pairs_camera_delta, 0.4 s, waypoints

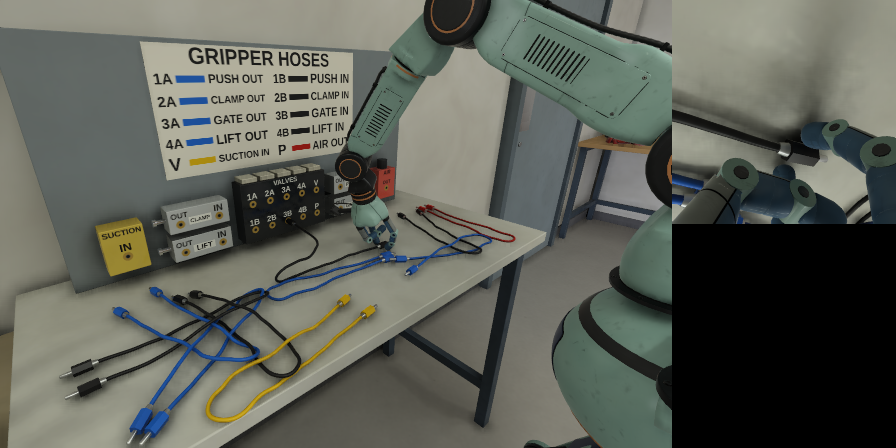R 112 55 928, 28 78 55, 74 -54 39, 34, tips 0 28 102, 20 11 147, -20 12 147. Base. Camera 413, -1 -93 -37

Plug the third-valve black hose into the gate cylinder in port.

grip=-29 thumb thumb_x=+0 thumb_y=+0 thumb_z=+0 index index_x=-20 index_y=-11 index_z=-11 middle middle_x=+20 middle_y=-11 middle_z=-10 | base forward=+0 left=+0 turn_left=+0.0
